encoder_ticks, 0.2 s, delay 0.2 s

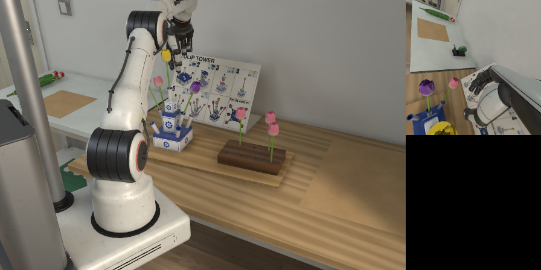R joints -42 48 47 -6 70 -49, 602 563 302, -6 -14 -99, 39 91 -15, 52, tips 21 30 177, 34 103 178, 9 103 178, -14 57 93, -31 55 84. Torso joints 581. Base. Camera -253 -751 850, 52 70 -49, 79 -61 -2
1573,2592,2587,1984,2841,1495,52,21,30,177,34,103,178,9,103,178,-14,57,93,-31,55,84,581,0,0,2048

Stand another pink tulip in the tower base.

1696,2471,2810,2212,2743,1230,52,21,30,177,34,103,178,9,103,178,-14,57,93,-30,55,84,581,0,0,2048
